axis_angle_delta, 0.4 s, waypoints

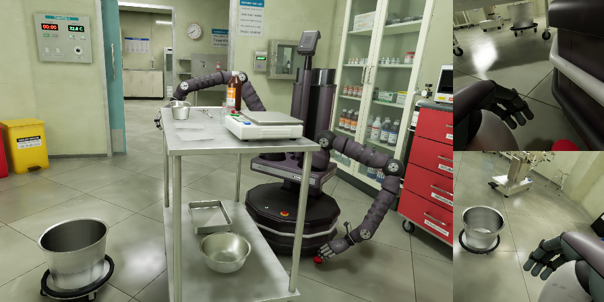R 499 -620 707, 10 17 -98, 88 -48 0, 70, tips 15 -1 140, 21 84 141, 4 85 140, -12 85 136, -27 88 121. L 184 316 88, -16 -44 -88, -87 49 -9, 70, tips 15 0 140, 21 -84 141, 4 -84 140, -12 -85 136, -27 -88 120. Camera 1674 704 1074, -77 -57 -28, -61 79 4

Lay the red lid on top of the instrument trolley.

right position: 0.0 0.0 0.0; gripper: 7.0; thumb: 0.0 0.1 0.0; index: 0.0 0.0 0.1; middle: 0.0 0.0 0.0; ring: 0.0 0.0 0.0; little: 0.0 0.0 0.0
left position: -1.9 -3.7 -5.0; rotation: 0.74 0.25 0.62 4.4; gripper: 7.0; thumb: 0.0 0.0 0.0; index: 0.0 0.0 0.0; middle: 0.0 0.0 0.0
